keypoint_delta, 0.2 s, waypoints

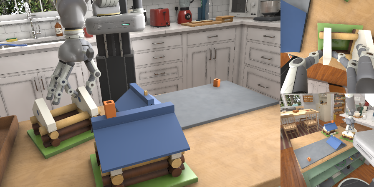R -224 273 769, -3 100 -4, -78 -5 -62, 25, tips 0 -26 175, 30 99 175, 0 22 177, -30 99 175. Base. Camera 410, -3 36 93, 100 7 0

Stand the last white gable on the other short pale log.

R500500500504500503496500497t500498499i500505497m500504500r500505497 B500500500
